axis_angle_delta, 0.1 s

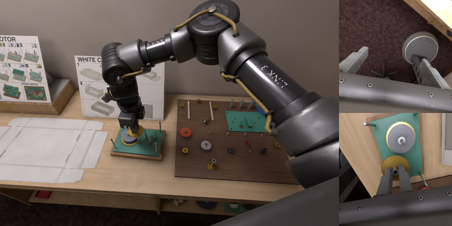R 520 -5 147, 0 0 -100, 92 -40 0, 14. L 295 459 312, 0 0 -100, 0 -100 0, 110. Base. Head -17 48. Camera 125 -23 652, 64 -19 -75, -29 -96 0

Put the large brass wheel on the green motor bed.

right position: 0.0 -0.1 -0.4; gripper: 0.0
left position: 0.0 0.0 0.0
base: 0.0 0.0 0.0
